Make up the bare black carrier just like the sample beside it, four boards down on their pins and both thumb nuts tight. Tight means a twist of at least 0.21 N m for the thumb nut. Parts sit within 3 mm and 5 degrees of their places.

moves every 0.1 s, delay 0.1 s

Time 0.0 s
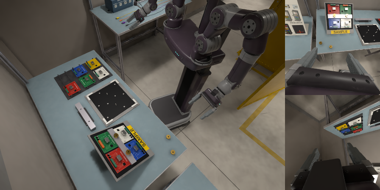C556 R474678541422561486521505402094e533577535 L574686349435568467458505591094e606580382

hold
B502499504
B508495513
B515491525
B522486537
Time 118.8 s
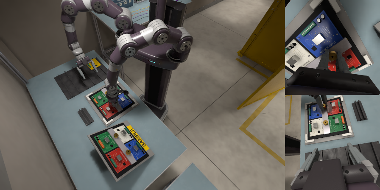C556 R405720443539578451423499437094e402609473 L454741392500600500463500407025e483621403

L501499500500558500500
L501499500500559499500
L501499500500558499500
L501499500500558500500
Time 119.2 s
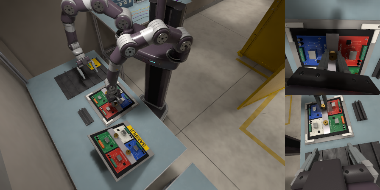C556 R405720443539578451423499437094e402609473 L454741391500600499404500471025e483622403

L501499500501559500500
L501499500501558499500
L501499500500558499500
L501499500500555500510
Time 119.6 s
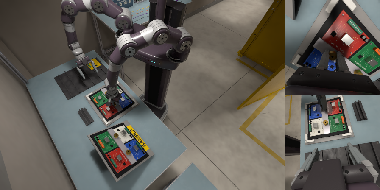C556 R405720443539578451423499437094e402609473 L454741392500600500412500547025e483622403

L501499500500534500500
hold
L502499501500501500500
L502499501500496500500
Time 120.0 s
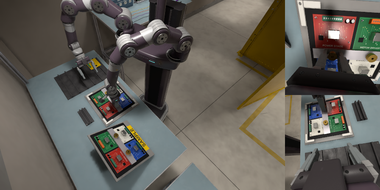C556 R404720443539578451423499437094e402609473 L454741391500600500447500585035e483621403

L502499500500476500500
L502499500500455500500
L501499500499446500500
L501499500499444500500
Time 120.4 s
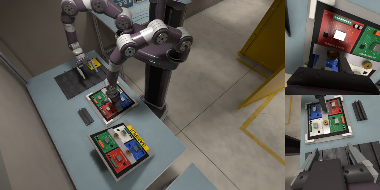C556 R405720443539578451422499437094e402609473 L454741391501600500421500561035e483621403

L501500501500444500500
L501500501500444501500
L502499500499444500500
L502499500500444500500
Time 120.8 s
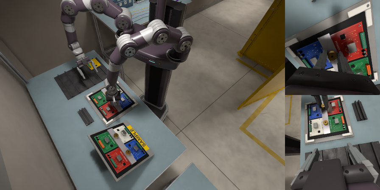C556 R405720443539578451423499437094e402609473 L454741391500600500405500469035e483622403

L501499501500444501500
L501499500500444500500
L501499500500445500500
L501499500499444500500
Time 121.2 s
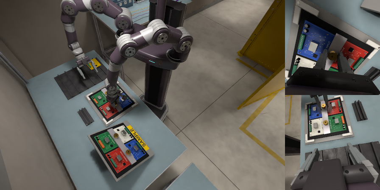C556 R405720443539578451423499437094e402609473 L454741391501600500461500408035e484622403

L502499501499444500500
L501499501500444501500
L501499500500444501500
L501499500500444500500
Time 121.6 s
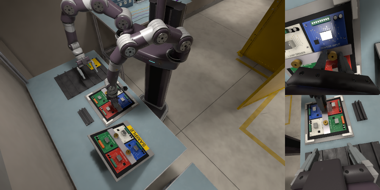C556 R405720443539578451423499437094e402609473 L454741392500600499545499411035e484622403

L501499500500444500500
L501499500500444501500
L501499500500445501500
L501499501500444500500
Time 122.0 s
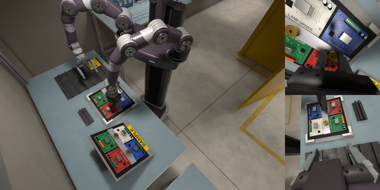C556 R405720443539578451423499437094e402609473 L454741391500600500597500476035e484622403

L501499501499444500500
L501499500499444500500
L502499500500444501500
L502499500500445501500
